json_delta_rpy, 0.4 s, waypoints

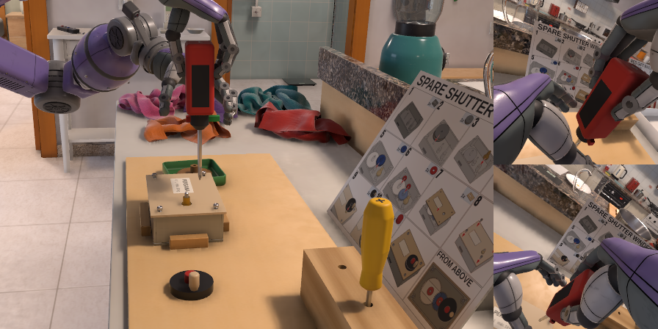R 524 -7 279, 0 1 -100, 100 -2 0, 35, tips 15 21 124, 20 71 125, 3 71 125, -13 71 122. L 520 9 212, -5 -84 -54, -100 6 -1, 85, tips 15 3 125, 21 -97 126, 4 -97 125, -12 -98 122. Base. Camera 414 -905 445, 19 92 -33, 98 -19 3

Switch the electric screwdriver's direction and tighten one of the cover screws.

{"right": {"position": {"x": 0.0, "y": 0.1, "z": 1.0}, "rotation": {"roll": 0.0, "pitch": 0.0, "yaw": -0.5}, "grip": 0.21, "thumb": {"thumb_x": 1.9, "thumb_y": 42.1, "thumb_z": -17.0}, "index": {"index_x": -0.4, "index_y": -25.5, "index_z": -8.3}, "middle": {"middle_x": 0.7, "middle_y": -14.7, "middle_z": -5.1}, "ring": {"ring_x": 0.4, "ring_y": -5.9, "ring_z": -1.7}}, "left": {"position": {"x": -15.6, "y": -15.4, "z": -11.7}, "rotation": {"roll": 0.0, "pitch": 0.0, "yaw": 0.1}, "thumb": {"thumb_x": -0.1, "thumb_y": 0.6, "thumb_z": -0.3}, "index": {"index_x": 0.3, "index_y": 0.5, "index_z": 0.0}, "middle": {"middle_x": 0.0, "middle_y": 0.2, "middle_z": 0.0}, "ring": {"ring_x": 0.0, "ring_y": 0.0, "ring_z": 0.1}}, "base": {"forward": -0.2, "left": 0.0, "turn_left": 0.0}}
